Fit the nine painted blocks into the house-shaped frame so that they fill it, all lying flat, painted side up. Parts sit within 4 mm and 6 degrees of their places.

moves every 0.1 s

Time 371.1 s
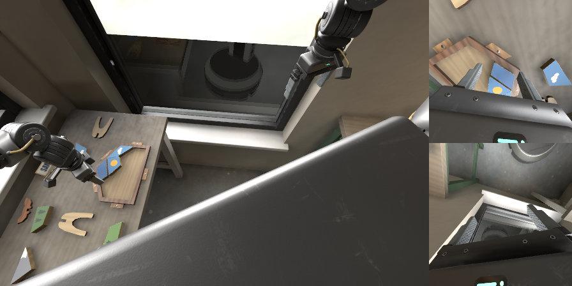C563 R568616358500600500409500457110e613512334 L385683306500600500427500569077e368588256

L497499446500510500500
L497500436500512500500
L498500432499513499500e476493448
L498500431499513499500e478489447
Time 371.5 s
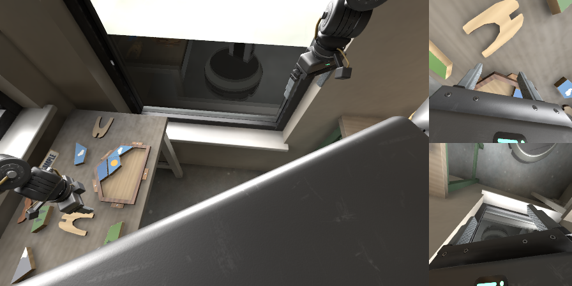C563 R568616358500600500409500457110e613512334 L385683284500600500438500579077e359587236

L498500430500513500500
L498501430500513500500
L497500430500513500500
L497500431500513499500
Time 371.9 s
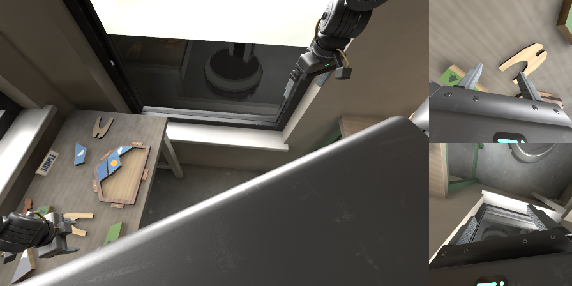C563 R568616358500600500409500457110e613512334 L385683251500600500456499590077e353582212

L498500429500513499500
L498500430499513500500
L497500431500513500500
L497500431500513500500
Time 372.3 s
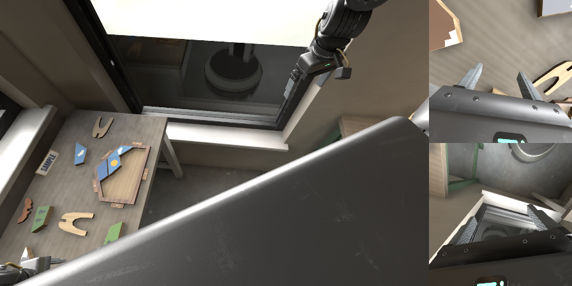C563 R568616358500600500409500457110e613512334 L384684222500600500474500596077e352573189

L497500430500513500500
L498500438500512500500
L498501449500510500500
L498501465500507500500
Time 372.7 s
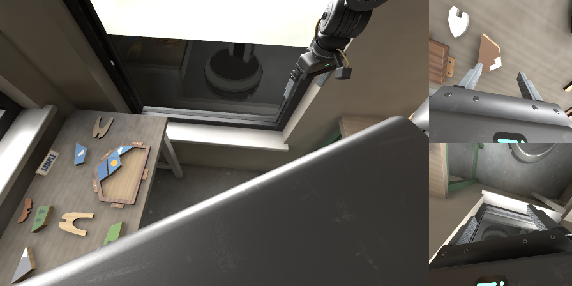C563 R568616358500600500409500457110e613512335 L384684198500600499489501599077e354562175

L499502478500504500500
L500504490500502500500
L500505496
L500504500
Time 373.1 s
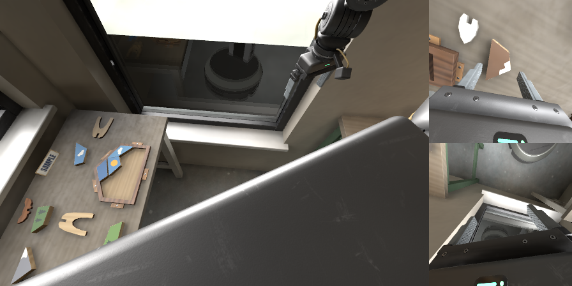C563 R568616358500600500409500457110e613512334 L384685194500600500492500600077e355561173

hold
hold
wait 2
L501505499
L501510498
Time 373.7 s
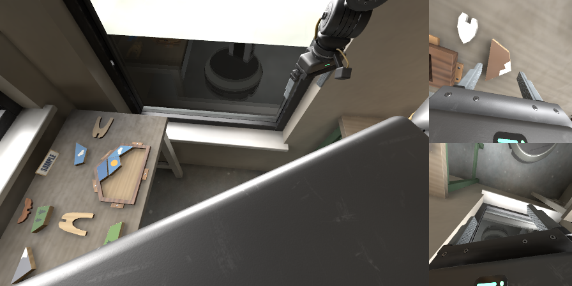C563 R568616358500600500409500457110e613512334 L384686194500600500492500600077e355562173

L501512498
L500511499
L500508500
L500504500
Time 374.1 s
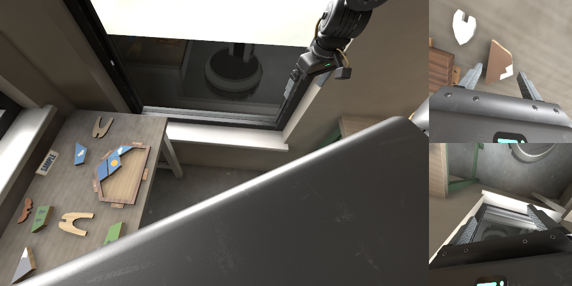C563 R568616358500600500409500457110e613512334 L384691194500600500492500600077e355566175

L500501500501500500500
hold
hold
L500500500500500500469
hold
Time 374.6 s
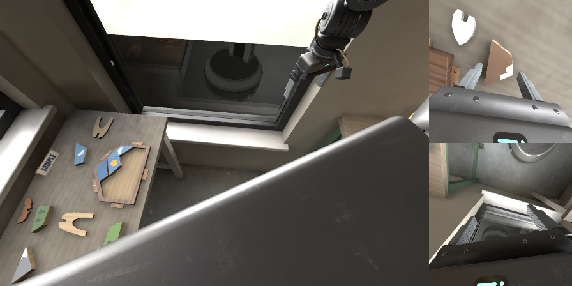C563 R568616358500600500409500457110e613512334 L384691194500600500492500600077e355566175

hold
hold
hold
hold
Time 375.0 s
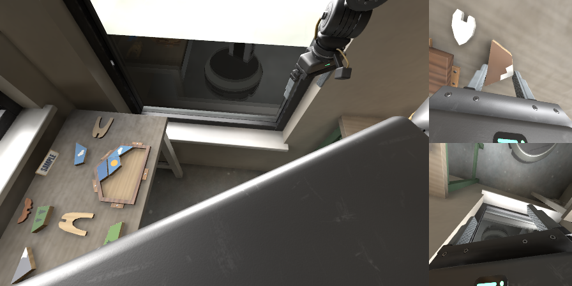C563 R568616358500600500409500457110e613512334 L384691194500600500492500600055e355566175

hold
hold
L500487500
L500475500
L500471499
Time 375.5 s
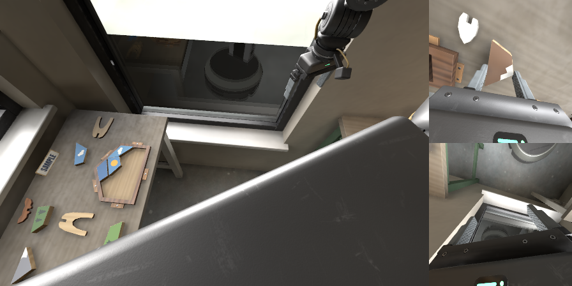C563 R568616358500600500409500457110e613512334 L384684194500600500492500600055e355562173

L501476500
L500486500
hold
L500500500
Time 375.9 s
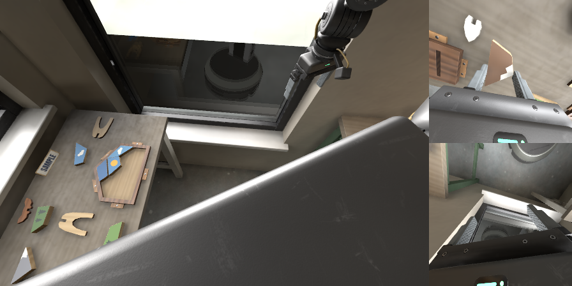C563 R568616358500600500409500457110e613512334 L384680194500600500492500600055e355556171

hold
B500500499
B500500490
B500500473
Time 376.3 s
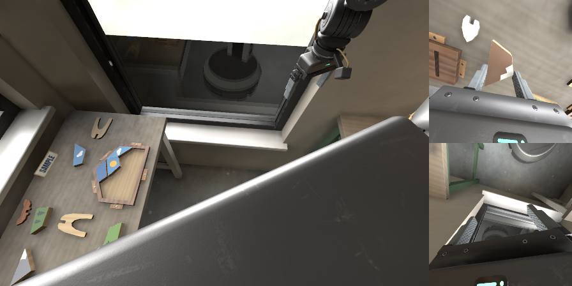C563 R568616358500600500409500457110e612512336 L384680194500600501492499600055e356556170

R501500500 L500499501 B500500454
R502500500 B500500441
R503501500 B500500436
B500500438
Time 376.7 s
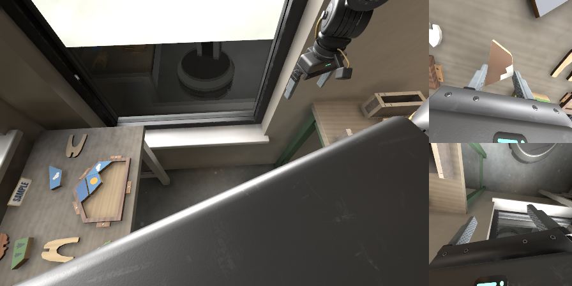C563 R568616358500600500410500457110e610512337 L384679194500600500492500600055e356556167

B500500445
B500500459
B500500478
R498499500
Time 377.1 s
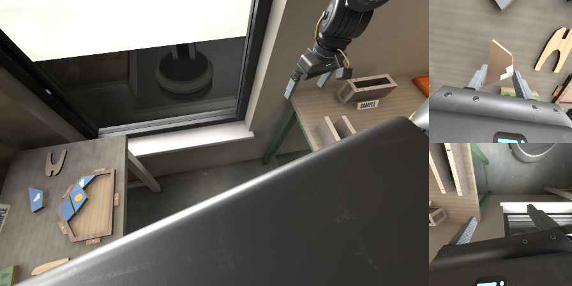C563 R568616358500600500409500457110e613512334 L384679194500600500492500600055e355556171

L499500499
R498500500
L500500499
hold
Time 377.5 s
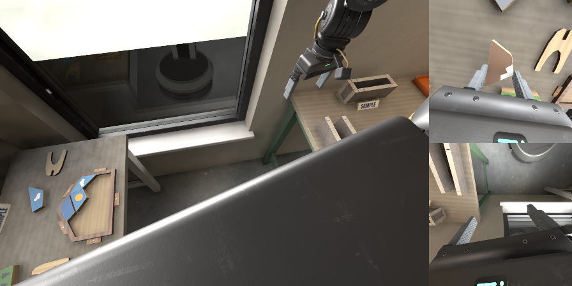C563 R568616358500600500409500458110e613512335 L384679194500600500492500600055e356556171

hold
hold
hold
L500500511500494500500
L500500525500488500500
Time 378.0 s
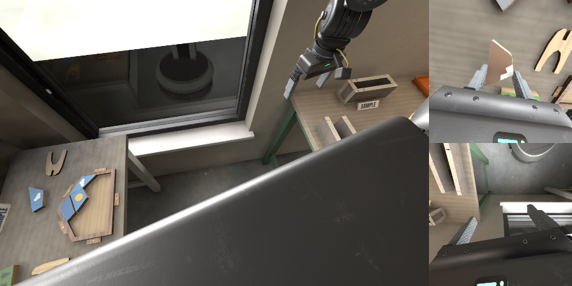C563 R568616358500600500409500457110e613512335 L384680195500600500489500599055e355557171

L499500543500480500500
L499500555499474500500
L499500565499469500500
L499500570500466500500
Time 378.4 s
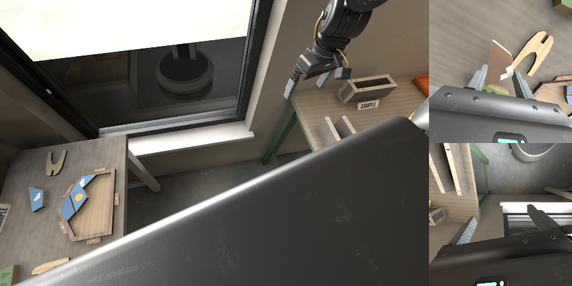C563 R568616358500600500409500457110e613512335 L384680216500600500456500590055e353566180

L499500570500465500500
L499499571500464500500
L499499571499464500500e501527558
L499500572499464500500e504523561
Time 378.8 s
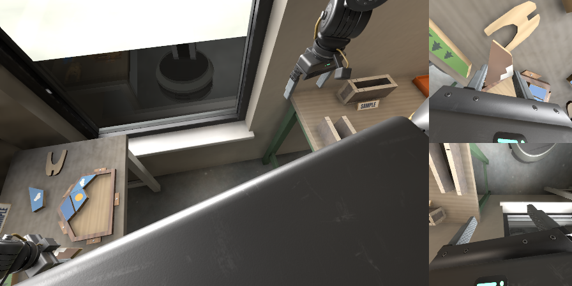C563 R568616358500600500409500457110e613512335 L382679242500600501422500563055e352579201

L499500571500465500500e507518559
L500500571500465500500
L500500571500465500500
L500500570500465500500
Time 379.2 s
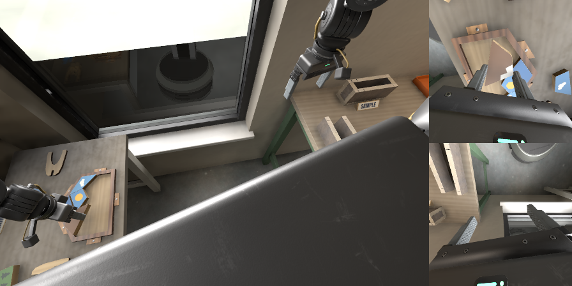C563 R568616358500600500409500457110e613512334 L381680275501600500401501511055e356586225

L499502562500469501500
L499505551500475501500
L500508536500482500500
L500509524501488500500
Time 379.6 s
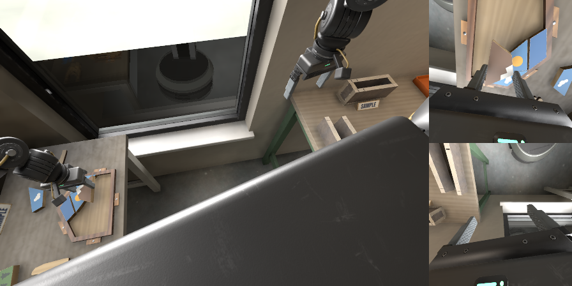C563 R568616358500600500409500457110e613512334 L380681296501600499403500474055e363590243

L499508511501494501500
L499506503
L500504500
L500502499
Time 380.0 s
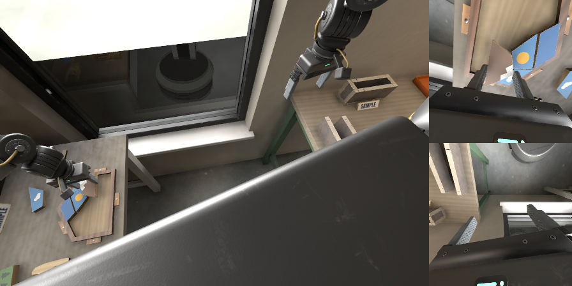C563 R568616358500600500409500457110e613512335 L380684300500600500405500469055e365592246

hold
hold
hold
L501501498
L501501497
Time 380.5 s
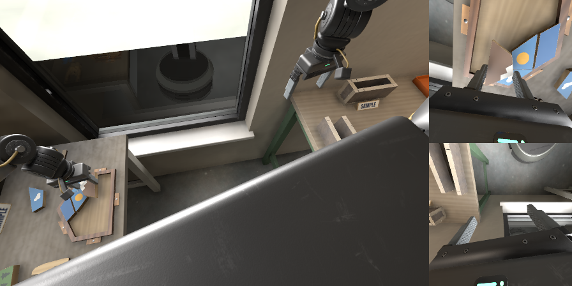C563 R568616358500600500409500457110e613512334 L380685299500600500405500469055e365592245

L501501497
L501500498500499499500
L501502499
L500504500500500500500
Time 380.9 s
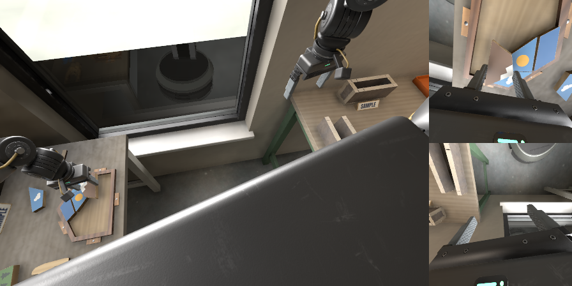C563 R568616358500600500409500457110e613512335 L381685298500600500405500468055e365593245

L500507500
L500508500
L499507500
L497504500
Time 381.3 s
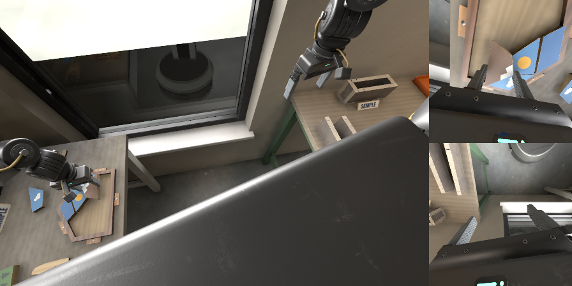C563 R568616358500600500409500457110e613512334 L381688298500600500405500469055e366594245

L496503500
L495502499
L497502500
L498501500
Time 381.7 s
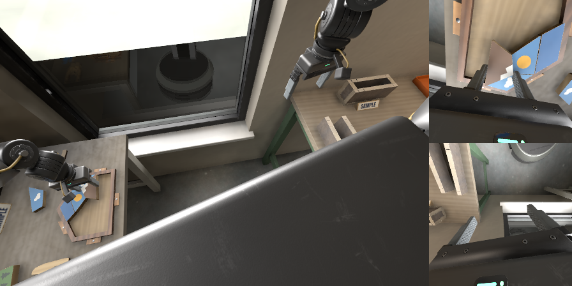C563 R568616358500600500409500457110e613512334 L379689298500600500405500469055e366594245

hold
hold
hold
L500500500500500500510
L500500500500500500509
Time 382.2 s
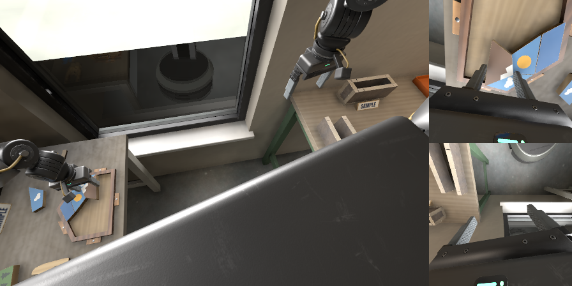C563 R568616358500600500409500457110e613512334 L379689298500600500405500469065e366594245

hold
hold
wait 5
L500489499
L498479499
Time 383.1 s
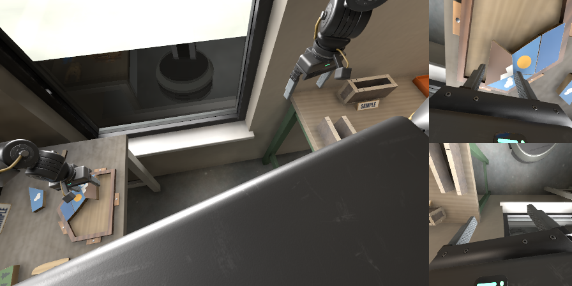C563 R568616358500600500409500457110e613512334 L379688298500600500405500469064e366594245

L490481498500499500500e490486496
L482492495
L469499492500497500500
L459501490500496500500
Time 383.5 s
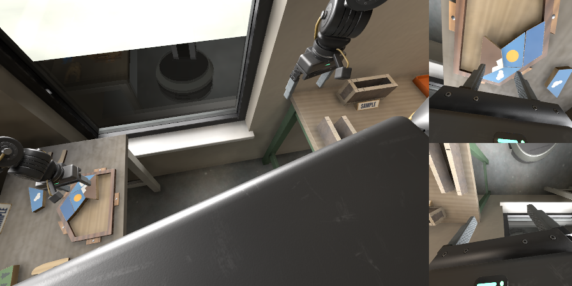C563 R568616358500600500409500457110e613512334 L372683296500600500406500467064e362589242

L450501487500496500500
L447500487500496500500
L446499486500495500500
L447500487500495500500
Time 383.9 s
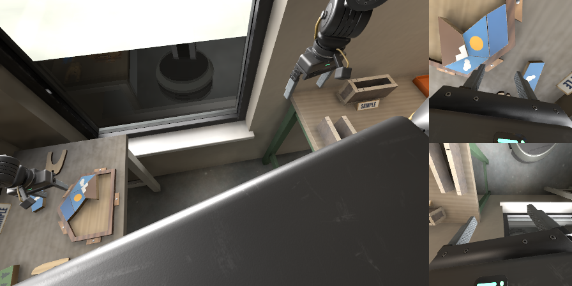C563 R568616358500600500409500457110e613512335 L354683291500600500407500462064e359586238

L452502488500496500500
L461503490500497501500
L472503493500498501500
L482503495
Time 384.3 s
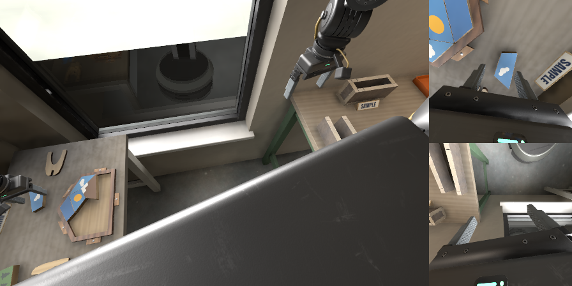C563 R568616358500600500409500457110e613512334 L334684286500600500410500457064e359585239

L491505498500499500500
L497505500
L500504500
L500502500
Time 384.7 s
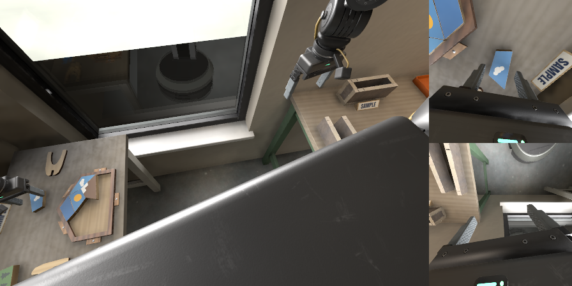C563 R568616358500600500409500457110e613512334 L332686285501600500410500456064e360586241

hold
hold
hold
L501506499
L502511497
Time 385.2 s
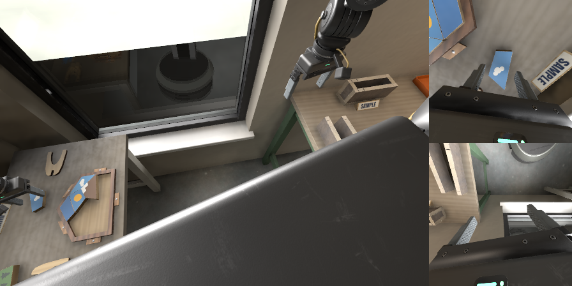C563 R568616358500600500409500457110e613512334 L332686285500600500410500456064e361587242

L502514497
L501512499
L500508500
L500504499
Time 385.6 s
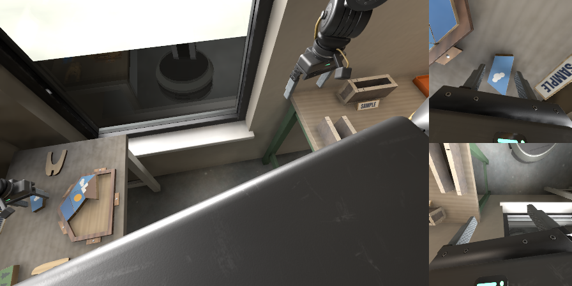C563 R568616358500600500409500457110e613512334 L333692285500600500410500456064e363590243

hold
L501501500
L500500500500500500470
hold
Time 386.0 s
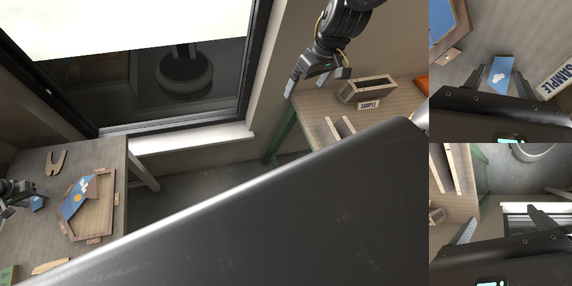C563 R568616358500600500409500457110e613512335 L333692284500600500410500456062e363590244

L500500500
hold
hold
hold
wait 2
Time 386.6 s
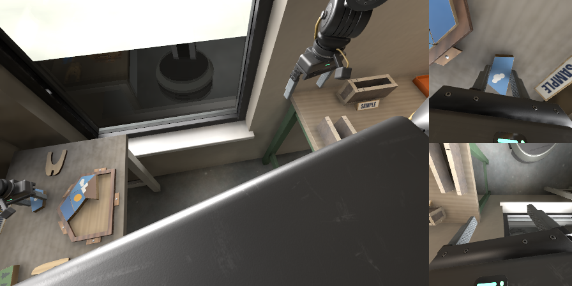C563 R568616358500600500409500457110e613512334 L333692284500600500410500456043e363590244

L500487500
L501475500500501500500
L503471498501507500500e483479480
L509475495500516500500
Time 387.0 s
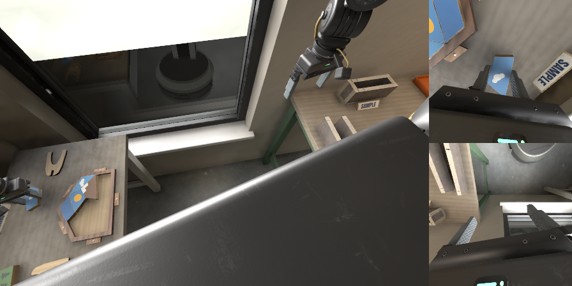C563 R568616358500600500409500457110e613512334 L333685284500600500409500459043e359585238

L515485492500527500500
L521495491500535500500
L524500489500541500500
L526500488500545500500
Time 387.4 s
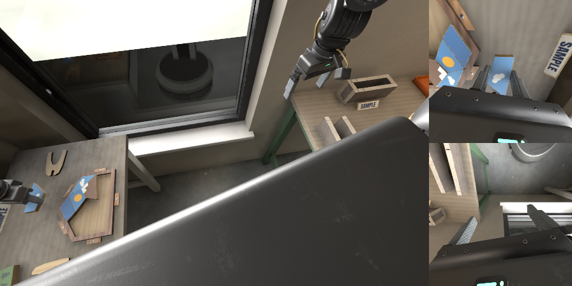C563 R568616358500600500409500457110e613512335 L341681281500600500400500505043e355581230

L527500486500546500500
L527500487500547500500
L527500488500547499500
L526499488500546500500e496492493
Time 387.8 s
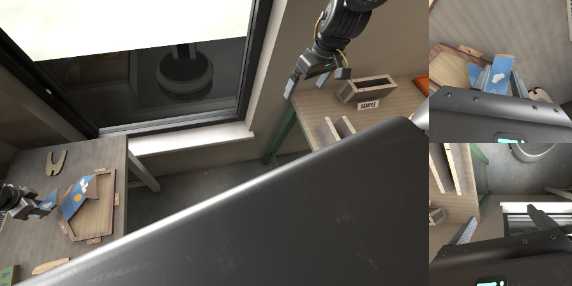C563 R568616358500600500409500457110e613512335 L352681276500600500425500566043e353579225

L527499488500546500500
L527500487500547500500
L527500487500547500500
L527500487500547500500
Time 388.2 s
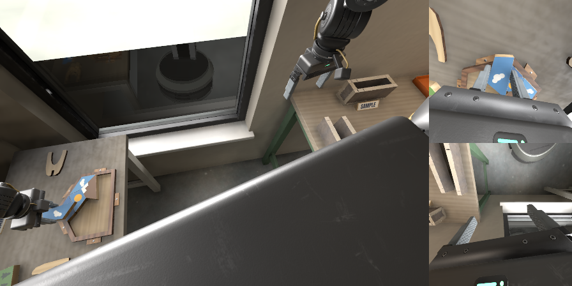C563 R568616358500600500409500457110e613512335 L363681271500600500481500598043e352577222

L527500487500547500500
L526501487500546500500
L523503489500541500500e500499503
L520506491500534499500
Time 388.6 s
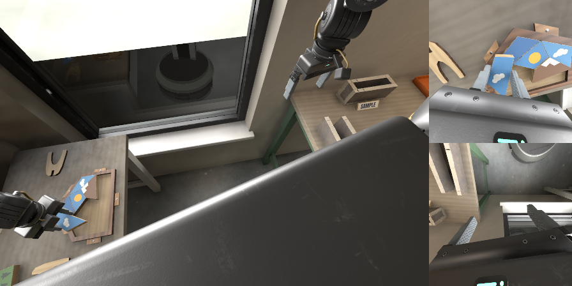C563 R568616358500600500409500457110e613512335 L374682266500600501544500590043e352576221

L514506494499524499500
L509505496500515500500
L504505498500508500500
L502506499
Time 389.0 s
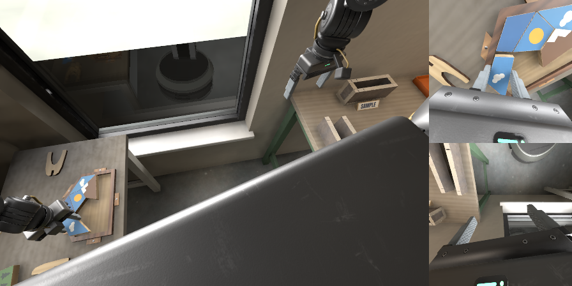C563 R568616358500600500409500457110e613512334 L378684264500600500565500576043e352577222

hold
L500502499
hold
hold
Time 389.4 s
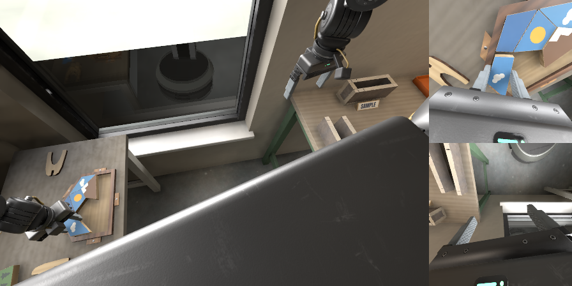C563 R568616358500600500409500457110e613512334 L378685264500600500566500576043e352578223

hold
L499499501
L499500501
L499502501
L500505500
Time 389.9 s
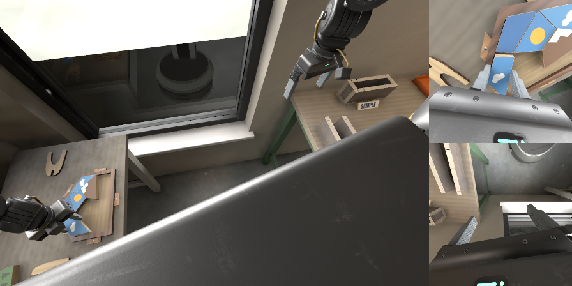C563 R568616358500600500409500457110e613512334 L378685264501600500565500576043e352578223

L500507500
L500510500
L500509500
L500507499
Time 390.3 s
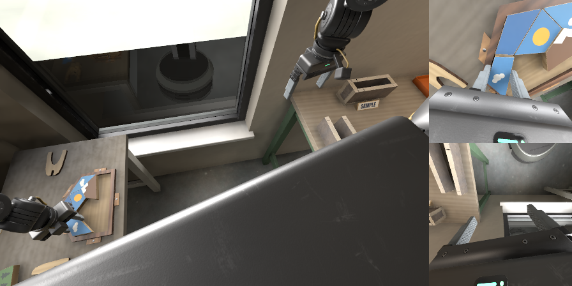C563 R568616358500600500409500457110e613512334 L378689264501600500565500576043e353580224

L499505498500501501500
L498503498
L499502499
L499501499
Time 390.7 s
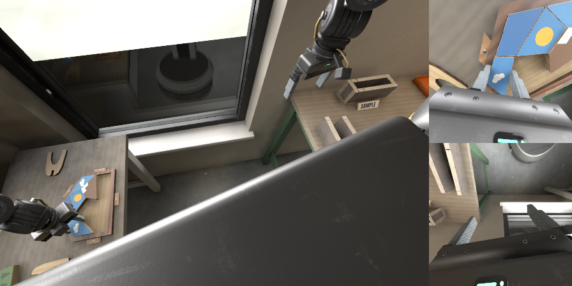C563 R568616358500600500409500457110e613512334 L378691264500600500566500575043e353581223

hold
hold
L499501499500500500510
L499501499500500500509
hold
